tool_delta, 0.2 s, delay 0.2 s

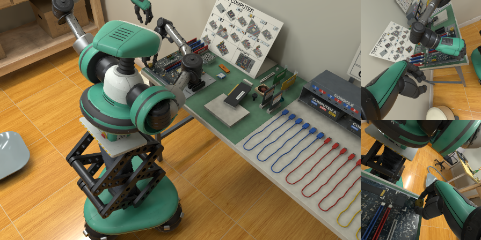R -165 1078 1378, 0 100 -1, -86 0 -51, 9, tips 15 29 125, 15 64 126, 7 43 74, -10 40 66, -21 39 59. L -199 939 1565, 1 100 1, -94 0 34, 13, tips 15 -33 125, 24 -61 126, 7 -61 126, -10 -41 66, -21 -39 59. Base. Camera 1964, -1 74 67, 100 1 0

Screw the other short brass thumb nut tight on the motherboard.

R502496500502500590491t501517494i503481493m500500495r500500496l501501496 L500500500500500500501t500500500i500500500m500501500r500500500l500500500 B500500500
